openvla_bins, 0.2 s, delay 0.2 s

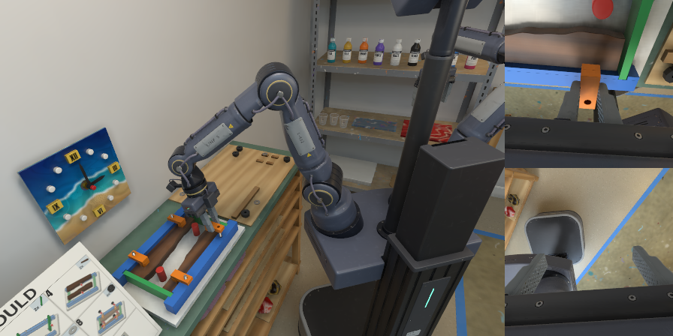R 660 -250 1096, 7 83 56, 98 -17 12, 110. L -118 170 885, 30 85 44, 46 -53 71, 21. Base. Camera 1591, -7 -83 -56

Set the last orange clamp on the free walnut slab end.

128 128 128 128 128 128 255 128 128 129 128 128 128 0 128 128 128
